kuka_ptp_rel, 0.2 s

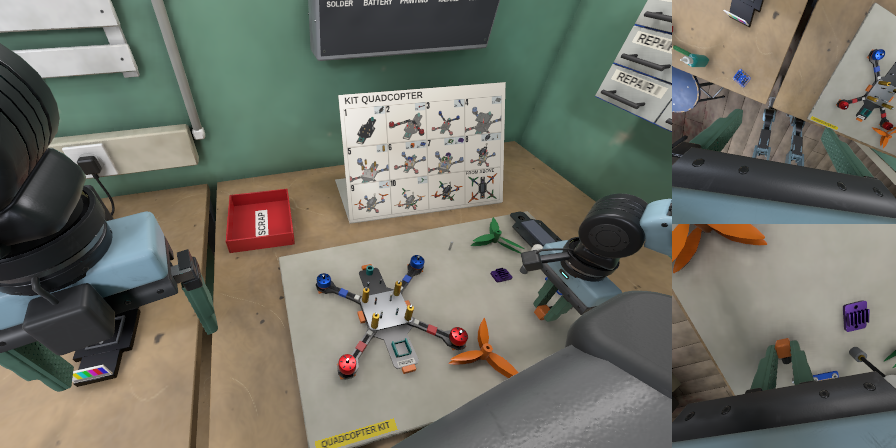R joints 63 101 -71 118 84 -60 -58, 293 -521 857, 0 0 -100, 98 -21 0, 19. L joints 109 22 -65 119 -80 112 -82, 360 68 1097, 0 0 -100, 0 -100 0, 110. Torso joints 450. Base. Head -25 43. Camera 163 -35 1369, 66 -31 -68, -42 -91 0

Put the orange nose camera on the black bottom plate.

R: PTP_REL {A1 0.00, A2 0.02, A3 0.02, A4 0.04, A5 -0.01, A6 0.00, A7 -0.07}
R: GRIP(0.0)
